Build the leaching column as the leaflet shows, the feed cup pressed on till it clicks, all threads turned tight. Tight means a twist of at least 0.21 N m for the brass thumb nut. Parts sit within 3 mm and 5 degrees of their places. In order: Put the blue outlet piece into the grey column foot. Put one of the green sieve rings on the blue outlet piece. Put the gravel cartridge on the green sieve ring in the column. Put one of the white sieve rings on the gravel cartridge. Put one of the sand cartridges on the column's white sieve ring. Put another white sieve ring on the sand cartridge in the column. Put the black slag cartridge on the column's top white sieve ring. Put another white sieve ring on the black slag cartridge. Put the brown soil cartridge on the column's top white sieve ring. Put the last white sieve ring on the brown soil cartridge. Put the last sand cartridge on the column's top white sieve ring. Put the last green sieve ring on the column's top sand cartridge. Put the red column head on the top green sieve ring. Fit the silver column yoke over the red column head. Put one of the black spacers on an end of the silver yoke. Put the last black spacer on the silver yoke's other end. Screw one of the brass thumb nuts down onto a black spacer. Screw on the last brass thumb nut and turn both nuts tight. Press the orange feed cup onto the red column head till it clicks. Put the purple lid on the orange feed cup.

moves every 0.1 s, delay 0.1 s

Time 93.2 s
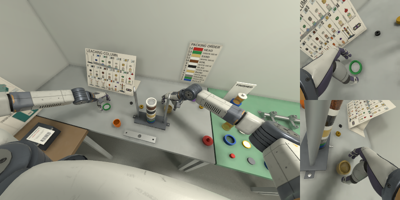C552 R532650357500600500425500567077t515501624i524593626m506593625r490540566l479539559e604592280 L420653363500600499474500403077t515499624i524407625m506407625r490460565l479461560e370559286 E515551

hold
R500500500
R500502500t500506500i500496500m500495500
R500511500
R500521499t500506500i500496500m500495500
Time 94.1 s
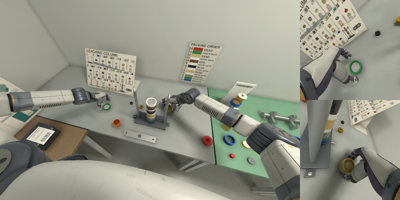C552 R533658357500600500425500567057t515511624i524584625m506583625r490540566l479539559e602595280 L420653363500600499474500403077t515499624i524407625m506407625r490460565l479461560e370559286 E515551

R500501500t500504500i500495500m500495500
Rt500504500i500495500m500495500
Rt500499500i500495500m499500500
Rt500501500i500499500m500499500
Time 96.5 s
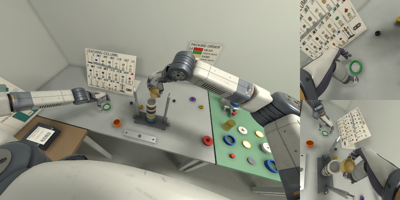C552 R504600341500600500439500579048t515515624i524578625m506578625r490543556l478541551e596571294 L421653363500600499474500403077t515499624i524407625m506407625r490460565l479461560e370559286 E515551

R491502486
R495502491
hold
hold
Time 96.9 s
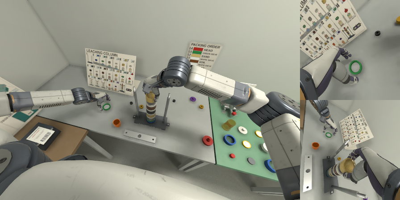C552 R502601336500600500439500579048t515515624i524578625m506578625r490543556l478541551e595571295 L420653363500600500474500403077t515499624i524407625m506407625r490460565l479461560e370559286 E515551

hold
R500507500500500499500 L500510500t500493500i500505500m500505500
R500514500 L501519500501500500500
R499516500500500499500 L501521500t500493500i500505500m500505500
R500511501 L501514500t500494500i500505500m500505500
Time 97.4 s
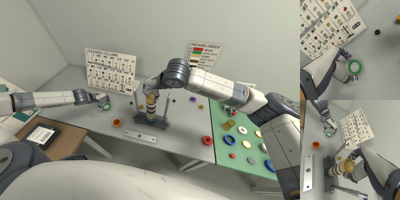C552 R502605336501600500439501579048t515515624i524578625m506578625r490543556l478541551e595573294 L421659363500600500474500403066t515493624i524412625m506412625r490460565l479461560e372561288 E515551

R500509500 L499507501t500494500i500505500m500505500
R500510499 Lt500494500i500505500m500505500
Lt500495500i500505500m500505500
R500507500 Li500505500m500505500
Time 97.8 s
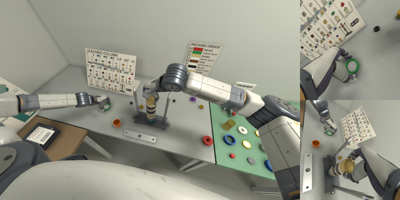C552 R502607337501600501439500579048t515515624i524578625m506578625r490543556l478541551e595575294 L420660363500600501474501403053t515486624i524418625m506418625r490460565l479461560e372562290 E515551

Lt500501500i500501500m500505500
L500501500t500499500m501500500
L500501500t501485499i499506500m500505499r500500499l500500499
Lt502471494i499513498m500511497r500500497l501500497
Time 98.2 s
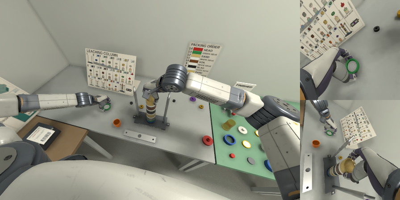C552 R502607337501600501439500580048t515515624i524578625m506578625r490543556l478541551e595575294 L420660363500600501474501403050t515485624i524420626m506420625r490460565l478461559e372562290 E515551

R500506500 Lt503464491i498518497m499517496
Li498518497r500500497l501499497
Rt502528494i498485498m500486497 L500500501t503465490i498520496m500519495r500500497l501499497
R500503500t500510499i499495500m500495499 L501496501m500518495
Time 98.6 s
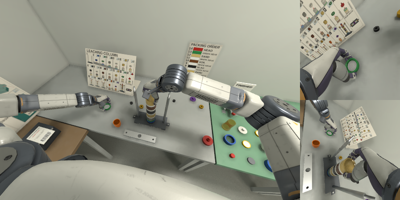C552 R502607337501600501439500580048t515515624i524578625m506578625r490543556l478541551e595575294 L420660363500600501474501403048t515484624i523420625m506421625r491460561l479460556e372562290 E515551

R500501500t500499500i500501500m500501500 L502490501r500500497l500500498
R500500500t500497500i500503500m500503500 L507484502
Rt500496500i500505500m500505500 L513479503r499499497l500500498
Rt500484499i500516500m500516500r500498504l500500503 L522472505e501492504
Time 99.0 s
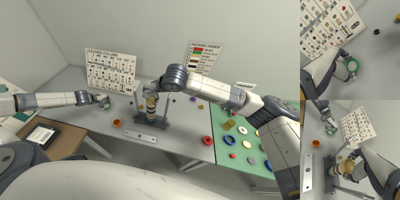C552 R502607336501600500439501580057t515511625i524583626m506583625r490543556l478541551e595575294 L424654364500600500474501403048t515484624i524421625m506422625r490460558l479460553e371560288 E515551

R501498500t500487500i500512500m500513500r500499504l500499503 L528468505
R502489499500501500500t500492500i500506500m500507500r500498507l501498506 L533465506t503464489r500499499l500499499
R505479496500502500500 L534465506
R515468491500503500500t500502500r500500503l500500503 L535464507
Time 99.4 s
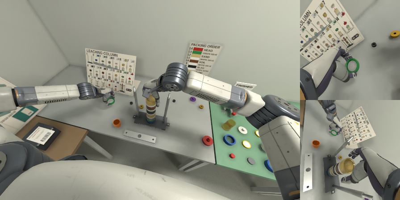C552 R502603336501600500440500580078t515500624i524593626m506593625r490541563l479539557e595573294 L435642366500600500474500403048t515484624i524421625m506421625r490459557l478459552e373558291 E515551

R527465487500504500500m501499500r500500502l500500502 L535464506r500498499l500499499
R541470488500505500500r500500502l500500502e534482483 L536465506
R549481492500506500500 L536466505
R554496498499505500500r500500502 L537468505e516492523
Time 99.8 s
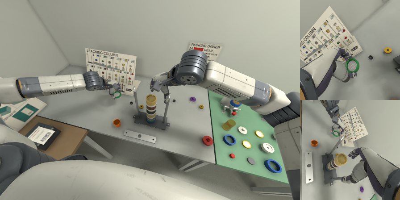C552 R518592332501600501446500584076t515502624i524592626m507593625r490541565l479539559e606567289 L450627368500600500474501403048t515484624i524421625m506421625r490457556l478458551e377556298 E515551

R555509501499505500500 L539469504e518490525
R554522500499504500500 L541472501
R552529497500504500500 L542474498
R547534491500503500500 L543474496
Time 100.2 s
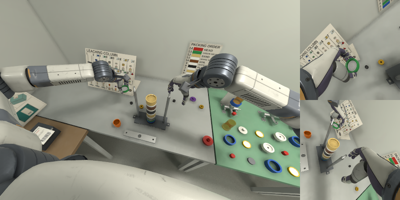C552 R539600331500600500451500587076t515502624i524592626m507593625r490541566l479540559e621570274 L466616368500600500474500403048t515484624i524421625m506421625r490457556l478458551e384553307 E515551

R543537486500503500500 L542475495
R540540481500503500500 L542475493e528489525
R538540479500503500500 L541474490500499500500e528485523
R536541476500502500500 L540475485
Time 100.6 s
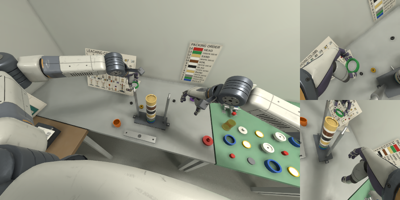C552 R553614325500600500454500589076t515502624i524592626m507593625r490541566l479540559e631575255 L480608366500600501475501403048t515484624i524421625m506421625r490457556l478458551e394549317 E515551

R535542475500502500500 L538477480
R535541475500502500500 L535479474
R535541475500502500500 L532482468
R535540474 L527487462
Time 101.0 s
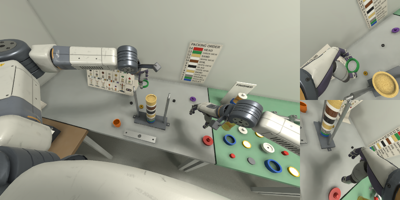C552 R566629316500600500456500590076t515502624i524592626m507593625r490541566l479540559e637576236 L494599357500600501475501403048t515484624i524421625m506421625r490457556l478458551e404545323 E515551

R535540474500501500500 L522490459e521490510
R534538476 L515495461e517490507
R531534479 L510498466e514494506
R524526484 L505500476
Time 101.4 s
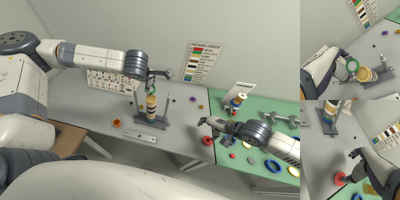C552 R579644306500600500457500590076t515502624i524592626m507593625r490541566l479540559e639572222 L500596342500600501475501403048t515484624i524421625m506421625r490457556l478458551e411541326 E515551

R517518489 L503500484
R510512493 L501501490
R506507497 L501500494
R503503499
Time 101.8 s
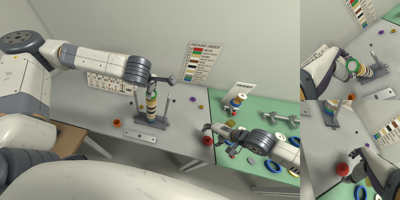C552 R585650303500600500457500590076t515502624i524592626m507593625r490541566l479540559e639571218 L502597337500600500475501403048t515484624i524421625m506421625r490457556l478458551e413542327 E515551

L501500499
hold
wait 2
R500514498t500505500i499497500m500495500 L499507499
R500527497 L499513499
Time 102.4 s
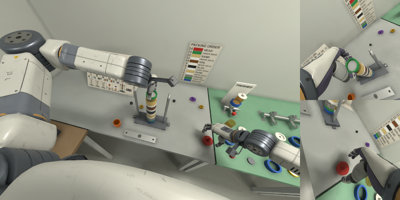C552 R585650303500600500457500590076t515502624i524592626m507592625r490541566l479540559e639571218 L502597337500600500475500403048t515484624i524421625m506421625r490457556l478458551e413542327 E515551

R499530497i500497500m500495500 L499515499
R500521499t500504500i500497500m500495500 L500511500
R500510500t500504500i500497500m500495500 L500508500
R500504500t500504500i500497500m500495500 L500506499
